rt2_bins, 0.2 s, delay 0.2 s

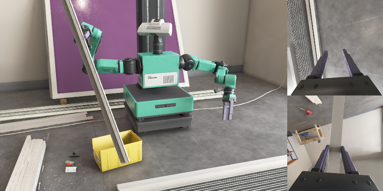R 455 -495 667, 98 -15 -11, 18 93 33, 38. L 457 295 177, 39 -26 -88, -91 0 -41, 50. Camera 1699 -517 791, -92 23 -31, 25 97 -2

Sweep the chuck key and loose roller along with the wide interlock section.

0 149 144 134 143 126 133 161 128 128 128 128 128 128 96
